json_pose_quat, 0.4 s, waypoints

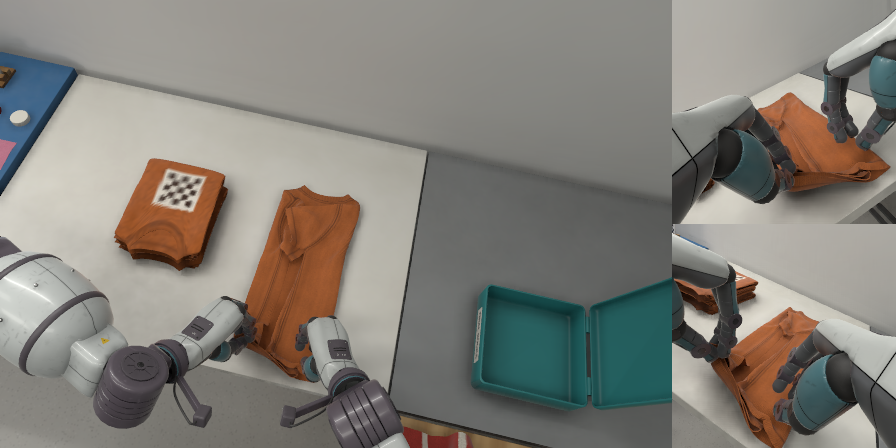R 538 -338 67, 5 28 -96, 99 14 10, 8, tips 20 44 152, 32 72 155, 5 72 155. L 543 -220 80, 15 -26 -96, -95 23 -21, 0, tips 21 -51 152, 30 -64 153, 6 -66 154. Base. Camera 311 -360 986, 48 1 -88, 15 -99 7
{"right": {"position": [0.538, -0.338, 0.067], "rotation": [0.072, -0.645, -0.751, -0.125], "gripper": 0.008, "thumb": [0.020, 0.044, 0.152], "index": [0.032, 0.072, 0.155], "middle": [0.005, 0.072, 0.155]}, "left": {"position": [0.543, -0.220, 0.080], "rotation": [0.019, 0.601, -0.785, 0.149], "gripper": 0.000, "thumb": [0.021, -0.051, 0.152], "index": [0.030, -0.064, 0.153], "middle": [0.006, -0.066, 0.154]}, "base": [0.000, 0.000, 0.000]}

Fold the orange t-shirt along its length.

{"right": {"position": [0.535, -0.336, 0.065], "rotation": [0.064, -0.650, -0.750, -0.109], "gripper": 0.017, "thumb": [0.021, 0.039, 0.153], "index": [0.030, 0.077, 0.155], "middle": [0.006, 0.076, 0.155]}, "left": {"gripper": 0.001, "thumb": [0.023, -0.060, 0.149], "index": [0.029, -0.061, 0.151], "middle": [0.006, -0.064, 0.153]}}
